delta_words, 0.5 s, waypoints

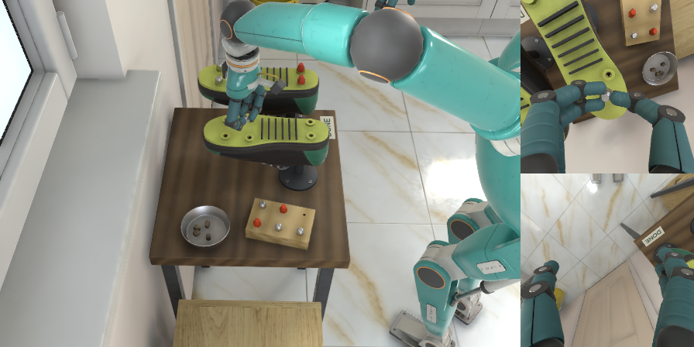R 313 711 1064, 0 100 0, -65 0 -76, 126, tips 0 -75 146, 12 74 147, -12 74 147. L -26 772 774, 1 100 -1, -46 0 -89, 5, tips 0 12 129, 12 -9 131, -12 -10 131. Base. Camera 971, 0 77 64, 100 -1 0

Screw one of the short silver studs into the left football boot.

R right 0 tipaway 0 L left 47 down 12 away 43 ccw 38 tipleft 1 close 5t500494497i500507496m500507496 B500500500
